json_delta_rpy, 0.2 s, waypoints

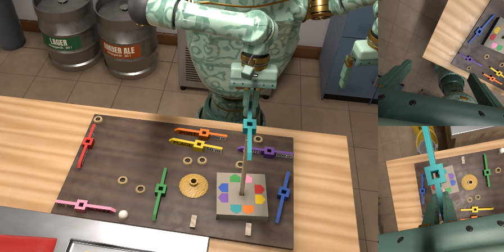R 540 -78 1130, 35 -6 -94, -19 -98 0, 9. L 481 240 1153, 0 0 -100, 0 -100 0, 110. Base. Camera 1270 -294 1890, -67 6 -74, 9 100 -1

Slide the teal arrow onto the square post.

{"right": {"position": {"x": 7.0, "y": -4.2, "z": -2.9}, "rotation": {"roll": -0.1, "pitch": 0.0, "yaw": 2.3}, "grip": 0.00}, "left": {"position": {"x": -0.1, "y": 0.2, "z": 0.0}}, "base": {"forward": -0.1, "left": 0.0, "turn_left": 0.0}}
